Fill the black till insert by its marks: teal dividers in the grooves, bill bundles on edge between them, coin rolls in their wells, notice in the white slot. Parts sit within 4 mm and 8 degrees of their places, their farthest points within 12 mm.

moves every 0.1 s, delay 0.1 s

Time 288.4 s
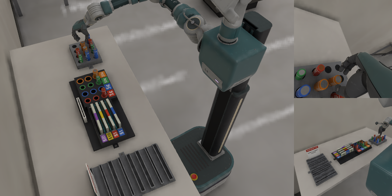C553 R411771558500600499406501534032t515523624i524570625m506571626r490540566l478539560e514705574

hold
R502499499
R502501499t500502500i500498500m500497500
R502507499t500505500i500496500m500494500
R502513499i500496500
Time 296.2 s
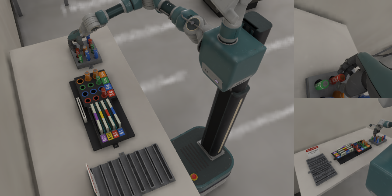C553 R407776544500600500406500533015t515530625i524561626m506560625r490541566l479539559e506711569

R502496499t501513496i499498498m500494498r500500497l500500497
R502491499t501511497i499496499
R501481499m499494498r500500497
R502471499t500509498i499495499r500500497l501500498
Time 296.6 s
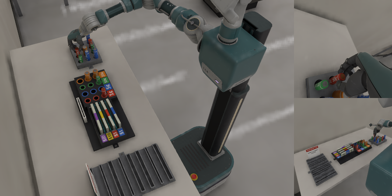C553 R407774544500600500406500533012t516534624i523562625m507559625r490540563l479540557e506711569

R503459496t500510497l501501498
R505453491t500511497i499494498m500494497r500500497l500501498
R511460475t500513496m500493497l500500498
R518473461i499493498r500500497l500500498
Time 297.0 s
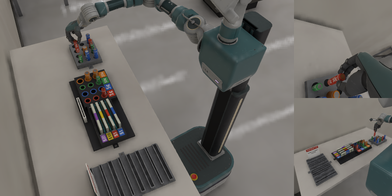C553 R409756540500600499406500533012t515533624i523562625m506558625r491540560l479540554e507709570

R522485451l500501498
R523493450r499501498l500501498
R523498449
R524500449e485505488
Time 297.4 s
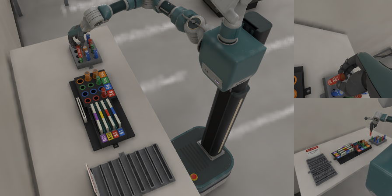C553 R416753522500600500406500533011t515533624i523561625m506558625r490541557l479541552e505710568

R524501449i499494498r500501499l500501499
R523501450
R524504449
R524504449
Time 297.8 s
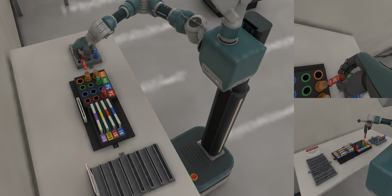C553 R425753501500600500406500533011t515533624i523561625m506558625r490542556l478542551e498713562

R524506450
R523508451
R522513452
R521517455
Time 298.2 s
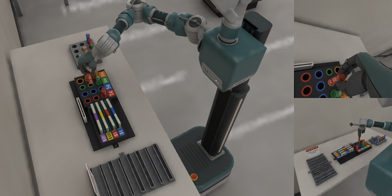C553 R434757480500600500406500533011t515533624i523561625m506558625r490542556l478542551e489719551

R516522468
R510523483
R505515494
R502505499
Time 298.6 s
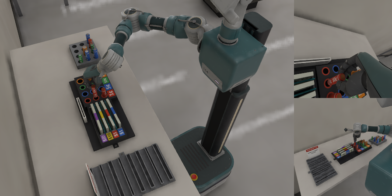C553 R439766469500600500406500533011t515533624i523561625m506558625r490542556l478542551e484725541

hold
hold
R501502500
R501507501
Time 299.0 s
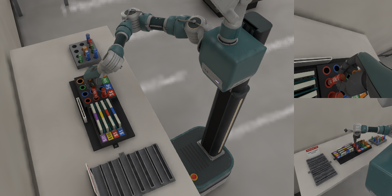C553 R439766469500600500406500533011t515533624i523561625m506558625r490542556l478542551e484726541

R501514501
R502518500
R502517499t499513496r500501500
R502511499
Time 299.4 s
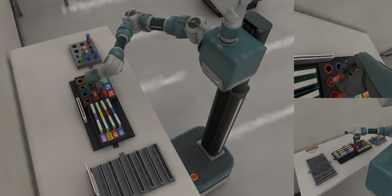C553 R439774469500600500406500533011t515533624i523561625m506558625r490542556l478542551e484728541

hold
hold
R501499500
hold
Rt500509497i500496498m500494497
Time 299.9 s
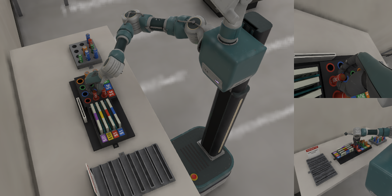C553 R438775469500600500406500533011t514533624i523561625m506559625r490543556l478542551e485728541

R502500500t500503499i500499499m500498499
Rt500499500i500501500m500501500
Rt500499500i500502500m500502500
R501498500t500499500i500502500m500502500
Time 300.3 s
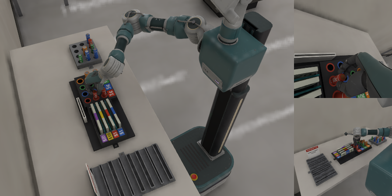C553 R439775469500600500406500533015t514531624i524562625m506560625r490543556l478542551e485728541

R501488500t500498500i500503500m500502500
R500475503t500495500i500505501m500507500r500499501l500499501
R498468516t501494500i500506501m500508500r500499504
R494470532i500503500l501498505
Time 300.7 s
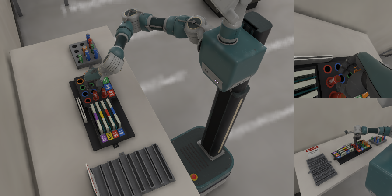C553 R438767471500600500406500533025t514527624i524568625m506566625r490542558l478541552e485725543

R491480546i500501500r500499507l500499503
R490490552l501499506
R489497555r500499505
R489499554l501499504
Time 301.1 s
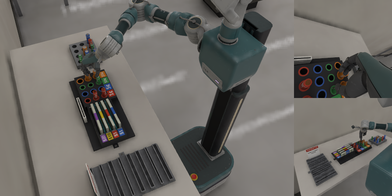C553 R434762492500600500406500533029t515525624i524569625m506569625r490541565l479540558e495717559

R489499554
R489499555
R490499555
R490498555
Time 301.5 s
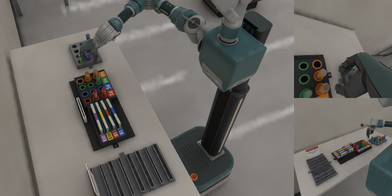C553 R429762515500600500406500533029t515525624i524569625m506569625r490540566l479539559e508709570

R489498554
R489499555
R489500555
R490500555
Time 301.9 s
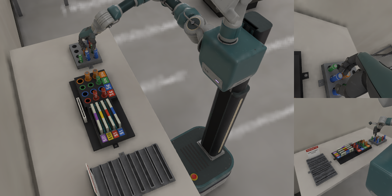C553 R424762538500600500406500533029t515525624i524569625m506569625r490540566l479539559e517702576

R490501554e514495507
R490502554e511497505
R489505554
R490509552
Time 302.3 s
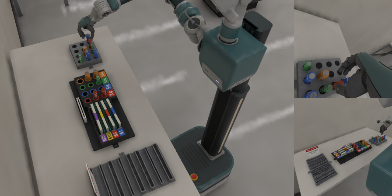C553 R420763561500600499405500533029t515525624i524569625m506569625r490540566l479539559e522700578

R493514539
R496516524501500501500
R499511510
hold
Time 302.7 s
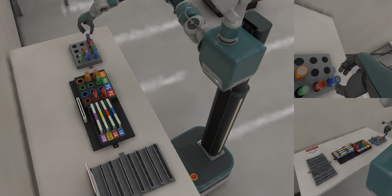C553 R417769572500600500405500533029t515525624i524569625m506569625r490540566l479539559e521700578

hold
hold
R501507498t500503500i500497500m500497500
R501515498t500505500i500495500m500495500
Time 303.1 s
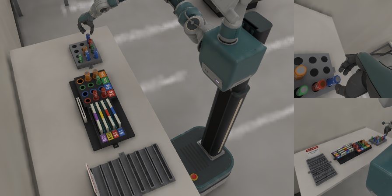C553 R417770573499600500406499533028t515525624i524568625m506568625r490540566l479539559e521700578

R501516499i500495500m500495500
R501511499t500504500i500495500m500495500
R502506499t500504500i500495500m500495500
Rt500504500i500495500m500495500
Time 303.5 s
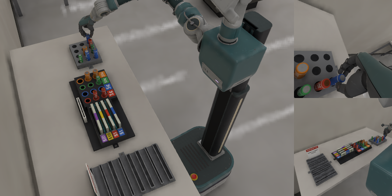C553 R417775572499600500406499533018t515530624i524562626m506563625r490540566l479539559e520701577

Rt500501500i500499500m500499500
Rt501506498i499497499m500497498r500500499l500500499
Rt501512496i499495498m500495497r500500497l500500497
Rt501515495i499493497m500493497
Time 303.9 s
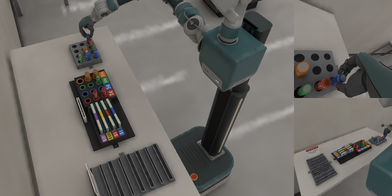C553 R417775572499600500406499533015t515531624i524561626m506561625r490540565l479539559e520701577

R501496499t501514496r500500497l501500497
R501491499t501514496i499493498r500500497l501501498
R501479500m499493497l501501498
R502468499r500500497l500500498
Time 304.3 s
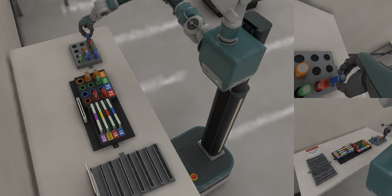C553 R417774572500600500406500533014t515532624i524560625m507561625r490540561l479540555e520701577

R503454495
R505448489r500500497l500500498
R509452475e506500503
R513465460
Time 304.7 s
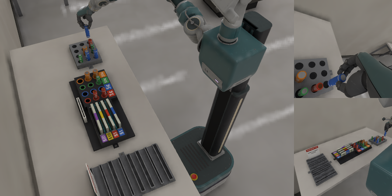C553 R418755570499600500406499533014t515532624i524560625m506561625r491540559l479540553e523698579

R516480449r499501499l500501499
R518492445
R519498443
R519500443r500501499l500501499
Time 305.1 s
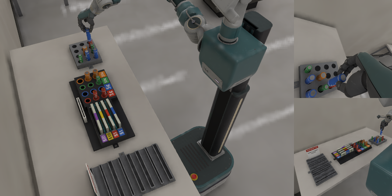C553 R424748549499600501406499533014t515532624i524560625m506561625r490541557l479541552e524698579

R519500443
R519500443
R519500443r500502499
R519500443
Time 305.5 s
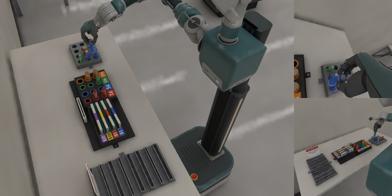C553 R431749526499600501406499533014t515532624i524560625m506561625r490542557l478541551e517702576

R519500443499501500500
R519501443
R519504444
R519509446
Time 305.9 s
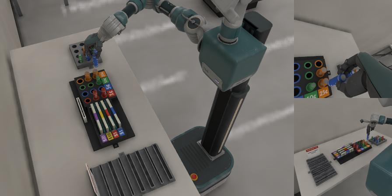C553 R438750502499600500406499534014t515532624i524560625m506561625r490543556l478541551e504710568

R516519453e474520471
R513529463e482516478
R509533478
R505531491
